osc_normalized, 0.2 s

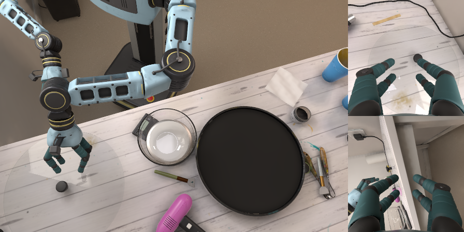R 512 -15 9, 75 55 -36, -39 -7 -92, 28, tips 19 -22 131, 19 22 131, -19 22 131, -19 -22 131. L 664 188 110, 57 25 -78, 48 -87 8, 44, tips 18 30 131, 19 -30 131, -19 -30 131, -19 30 131. Camera 649 479 812, -33 -13 -93, -45 89 4

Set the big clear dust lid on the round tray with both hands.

[0.007, 0.011, -0.020, -0.047, -0.135, 0.037, 0.51, 0.000, 0.000, 0.000, 0.000, 0.000, 0.000, 0.000, 0.000, 0.000, 0.000, 0.000, 0.000, 0.156, -0.091, -0.096, 0.075, -0.004, -0.084, 0.21, 0.000, 0.000, 0.000, 0.000, 0.000, 0.000, 0.000, 0.000, 0.000, 0.000, 0.000, 0.000]
